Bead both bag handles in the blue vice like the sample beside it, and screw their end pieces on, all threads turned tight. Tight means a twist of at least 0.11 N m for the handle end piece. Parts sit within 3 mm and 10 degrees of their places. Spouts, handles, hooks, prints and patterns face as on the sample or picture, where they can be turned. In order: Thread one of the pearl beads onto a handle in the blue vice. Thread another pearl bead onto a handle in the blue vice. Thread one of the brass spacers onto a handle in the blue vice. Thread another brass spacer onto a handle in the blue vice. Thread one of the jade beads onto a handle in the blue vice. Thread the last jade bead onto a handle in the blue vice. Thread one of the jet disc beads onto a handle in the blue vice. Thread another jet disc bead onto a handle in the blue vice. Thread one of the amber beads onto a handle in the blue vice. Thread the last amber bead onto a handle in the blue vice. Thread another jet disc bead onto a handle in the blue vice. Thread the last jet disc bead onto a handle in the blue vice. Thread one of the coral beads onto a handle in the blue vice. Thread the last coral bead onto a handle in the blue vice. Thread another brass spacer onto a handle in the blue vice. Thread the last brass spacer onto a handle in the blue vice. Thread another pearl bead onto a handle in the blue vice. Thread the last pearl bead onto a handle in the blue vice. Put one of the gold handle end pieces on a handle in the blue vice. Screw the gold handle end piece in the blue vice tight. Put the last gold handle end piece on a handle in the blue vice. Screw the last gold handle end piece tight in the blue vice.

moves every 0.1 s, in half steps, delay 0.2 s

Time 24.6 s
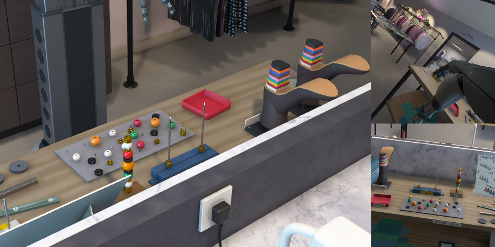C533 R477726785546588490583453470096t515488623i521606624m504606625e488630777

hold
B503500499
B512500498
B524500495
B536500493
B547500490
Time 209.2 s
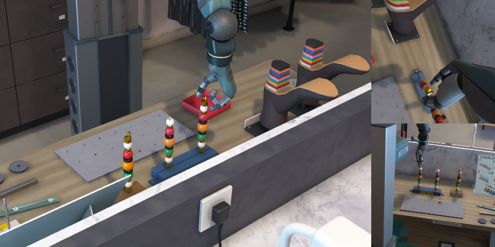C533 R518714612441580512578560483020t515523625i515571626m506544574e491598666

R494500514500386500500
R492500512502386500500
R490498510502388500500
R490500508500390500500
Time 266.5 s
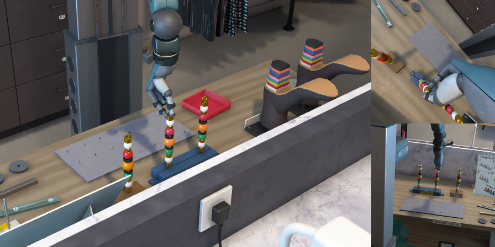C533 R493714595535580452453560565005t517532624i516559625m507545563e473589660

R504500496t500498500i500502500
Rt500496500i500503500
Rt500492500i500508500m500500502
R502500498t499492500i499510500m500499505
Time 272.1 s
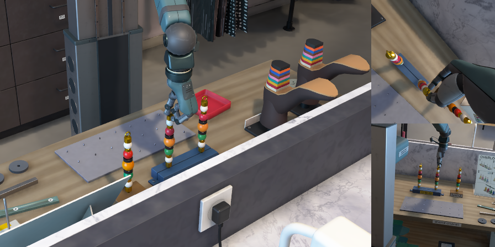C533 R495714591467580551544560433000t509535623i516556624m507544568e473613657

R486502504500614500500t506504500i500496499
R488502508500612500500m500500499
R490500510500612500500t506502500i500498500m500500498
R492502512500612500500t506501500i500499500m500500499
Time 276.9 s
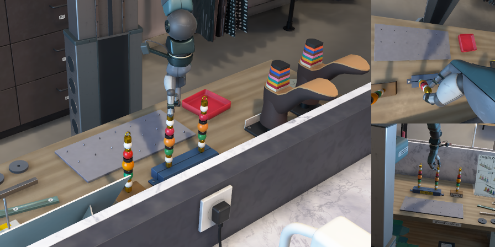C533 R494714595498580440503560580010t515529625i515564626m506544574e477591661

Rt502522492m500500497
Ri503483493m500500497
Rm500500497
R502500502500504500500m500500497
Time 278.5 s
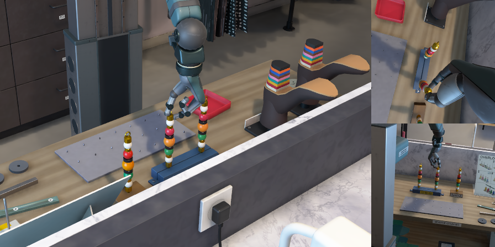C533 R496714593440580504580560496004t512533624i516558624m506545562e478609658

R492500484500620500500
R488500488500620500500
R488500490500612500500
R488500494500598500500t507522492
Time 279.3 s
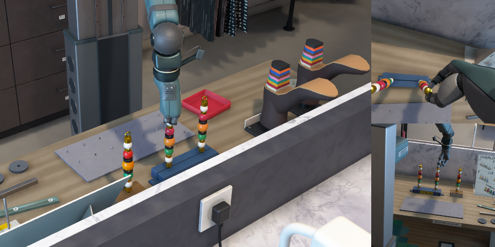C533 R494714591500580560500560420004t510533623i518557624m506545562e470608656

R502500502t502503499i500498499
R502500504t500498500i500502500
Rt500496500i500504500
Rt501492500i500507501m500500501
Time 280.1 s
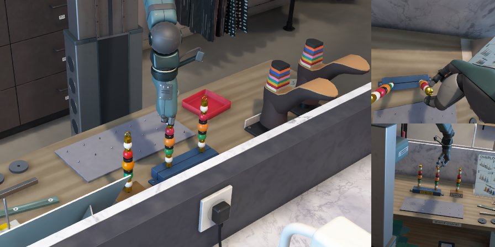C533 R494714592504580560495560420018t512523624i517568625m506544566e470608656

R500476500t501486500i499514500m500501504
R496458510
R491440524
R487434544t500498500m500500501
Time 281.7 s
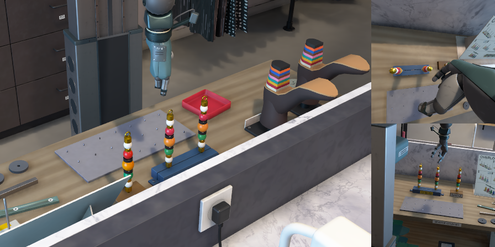C533 R489696606504580560494560420042t515508624i515585625m506544574e468578662

hold
hold
hold
hold
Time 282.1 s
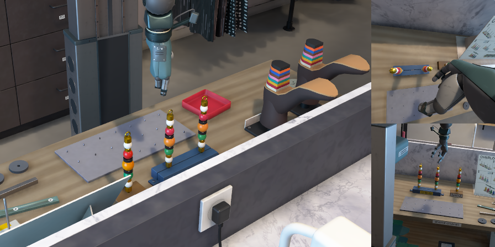C533 R489696606504580560495560420042t515508624i515585625m506544574e468578662

hold
hold
hold
hold
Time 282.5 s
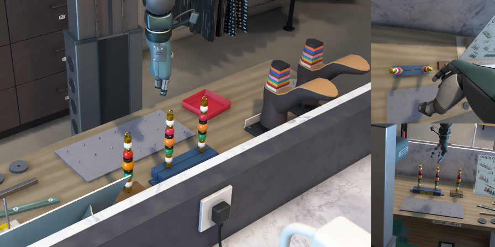C533 R489696606504580560495560420042t515508624i515585625m506544574e468578662

done
